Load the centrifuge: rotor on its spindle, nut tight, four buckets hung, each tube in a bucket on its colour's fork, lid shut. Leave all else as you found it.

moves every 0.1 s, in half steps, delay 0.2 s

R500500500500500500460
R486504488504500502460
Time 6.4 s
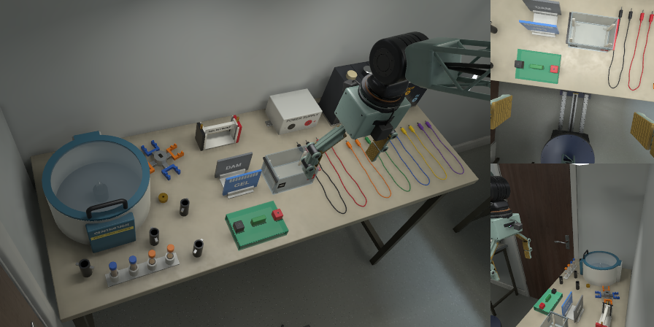C553 R591702407500600500592500539176e640562315

R462508471508500504460
R439512451514500505470
R425518440518500506500
R417522433520500510500
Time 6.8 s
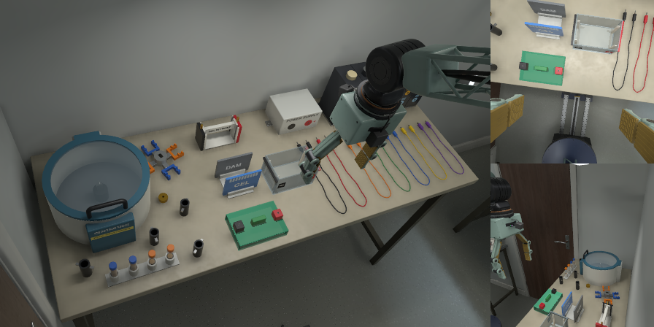C553 R586703403498600504592500539142e639561312

R413520431520500510500
R413520431519500511500
R413520431519498511500
R416520431519498511500
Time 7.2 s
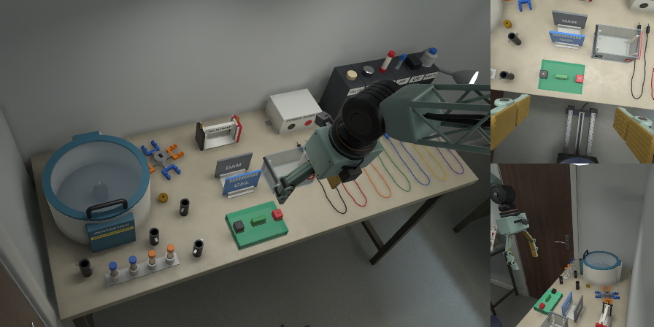C553 R569708390494598518592499538134e635557300

R413520431519498511500
R415520434519500511500
R422518439516500510500
R429518441515498509500
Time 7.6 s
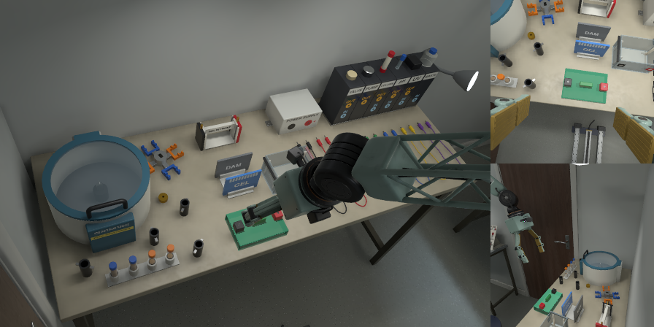C553 R550712375488594532592498538134e628556289

R432520446515498509500
R432518446513498510500
R435516447513498510500
R434516448515498509500
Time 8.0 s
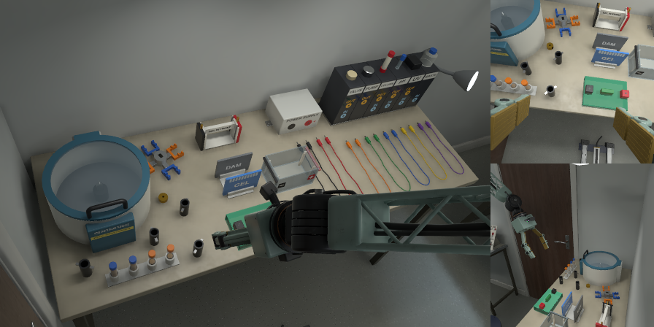C553 R535716363483588544592498538134e620557282

R432516446515500509500
R426520441516500508500
R419520436517498509500
R411522432519498511500
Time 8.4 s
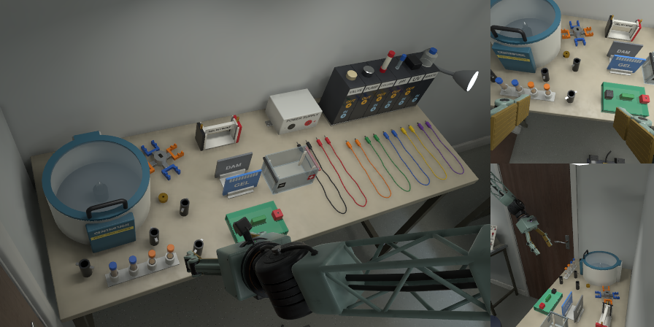C553 R521719352479582553593499538134e610559276

R413520434519498511500
R413520431520498510500
R414520433520498510500
R411520432521500511500
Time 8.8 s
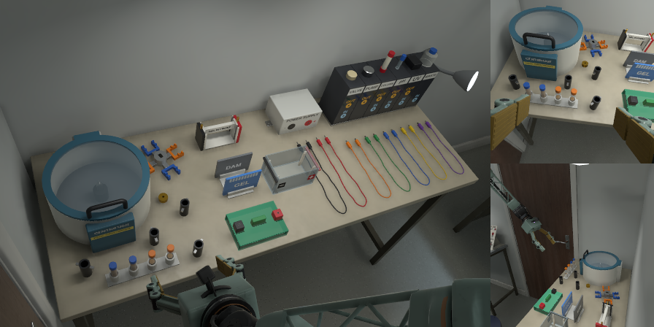C553 R503724338474573563592499538134e595566268

R415520434520498510500
R430518443517498509500
R450512458513498507500
R471506479
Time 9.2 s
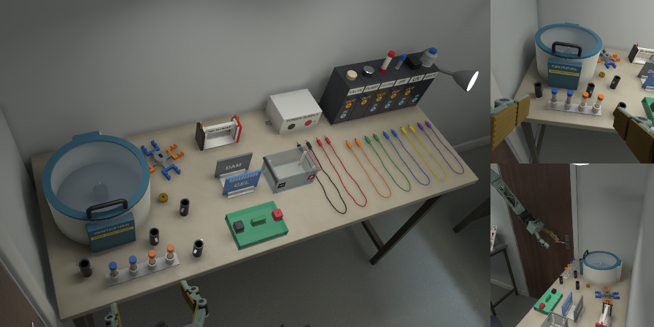C553 R485728324471562573593499538134e577576256

hold
hold
hold
hold
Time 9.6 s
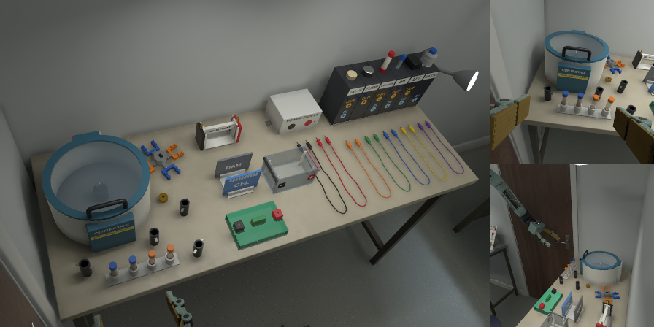C553 R480729320469557576593499538134e570582251

B507500500
B518500500
B531500500
B542500500
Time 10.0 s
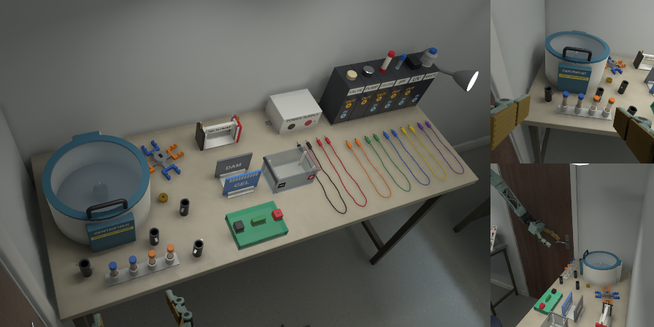C553 R479729321468557576592500539134e570581252

B552500500
B558500500
B562500500
B561500500
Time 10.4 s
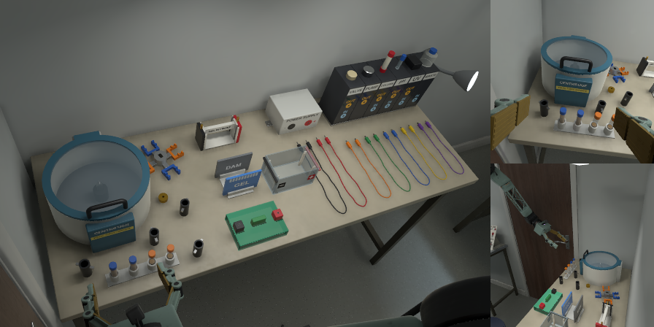C553 R472729339468557576592500539134e564581267

B559501500
B553501500
B545500501
B535500500
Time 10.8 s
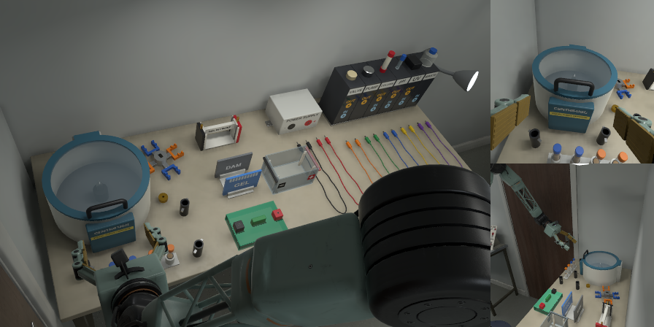C553 R462729362469558575592500539134e554581291

B523500500
B510500500
hold
hold
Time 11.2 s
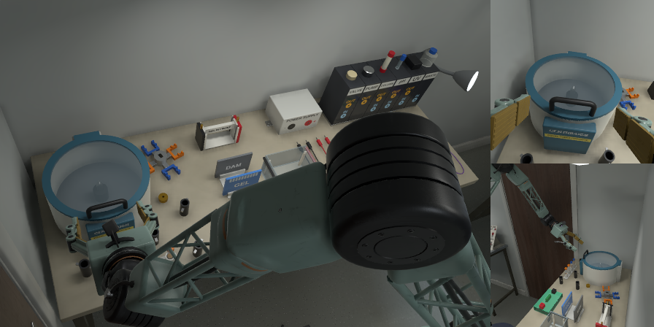C553 R457729375469558575592500539134e548581305

R500500500
hold
hold
hold
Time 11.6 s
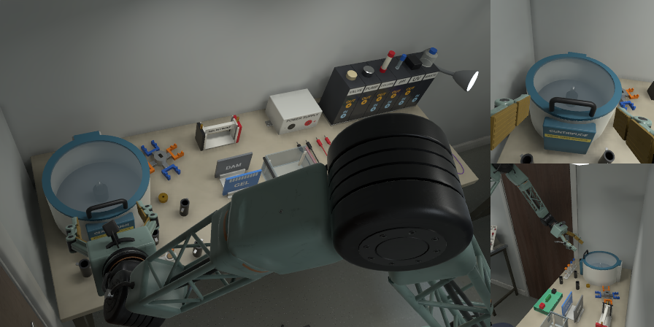C553 R457729374469558575592500539134e548581305

R493518521
R486536541
R482550558
R482546558
R484538548
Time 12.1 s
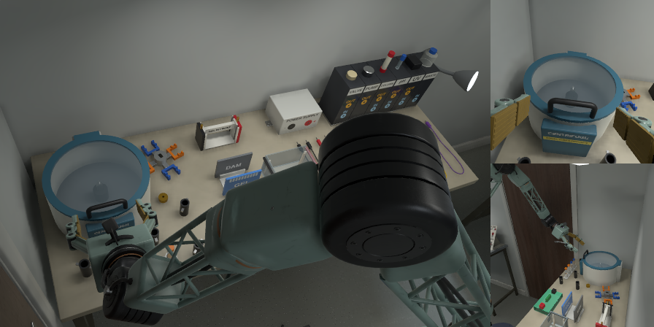C553 R456733378469558575592500538134e545584308

R486530537
R491512517
R497504505
hold
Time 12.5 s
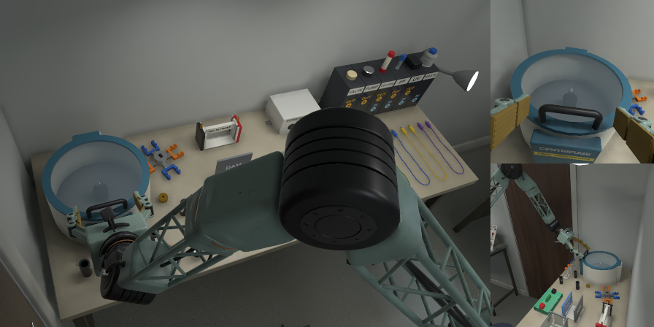C553 R452741388469558576592499538134e538591315

R501500502500500500460
hold
R500500500
hold
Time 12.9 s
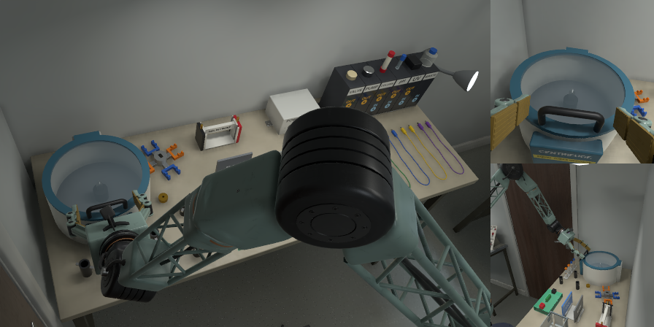C553 R452742389469558576592500539134e538592316

hold
hold
hold
hold
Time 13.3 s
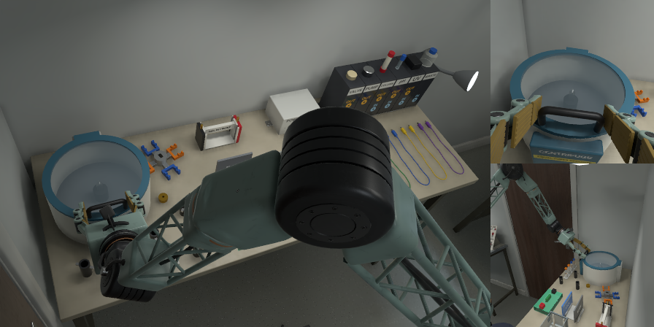C553 R452742389469558575592500539100e538592316

R500478503
R498452507497500500500
R494422515497500500500
R490406523497500500500
R487398533501500502500
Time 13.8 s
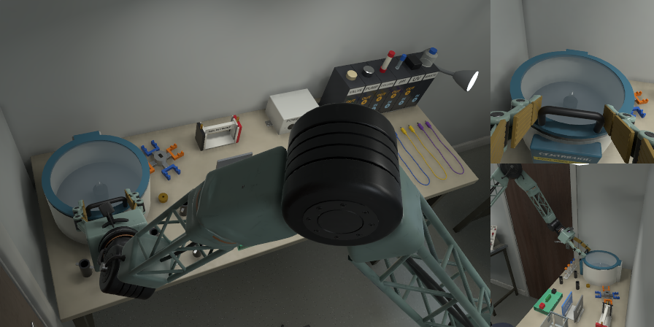C553 R451738389469559575592500539100e541589316

R484398541501500502500
R478400550502502503500
R476404557501502502500
R472410565500502503500
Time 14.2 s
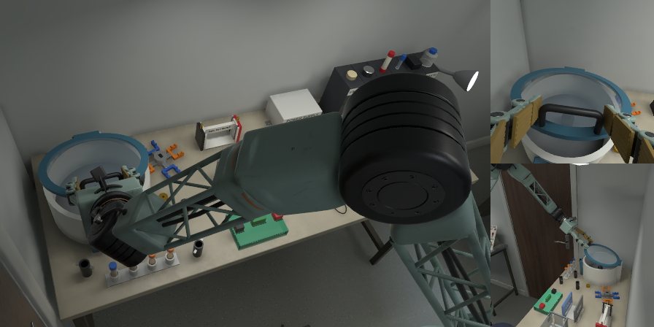C553 R449718395470563571592499539100e553578318

R470416572500502503500
R468424579501504502500
R464432584501504502500
R462440591500504500500
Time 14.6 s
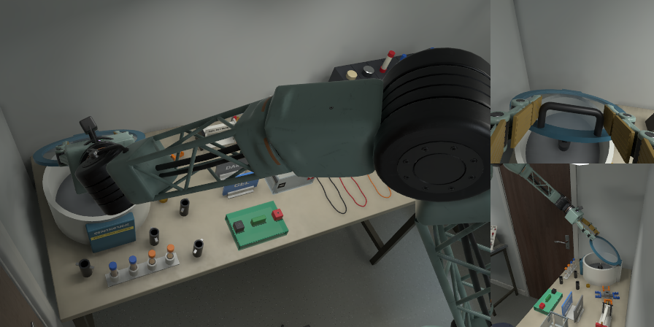C553 R444700406470566569592500540100e561574323

R462448594500504500500
R460456598502504499500
R458466599503504500500
R458474602503504498500
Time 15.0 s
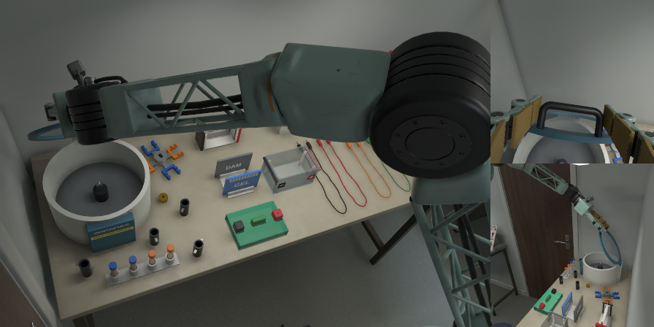C553 R437686423470569566591501540100e561575332

R458484602
R461492596505504496500
R467498584
R473504567508504494500
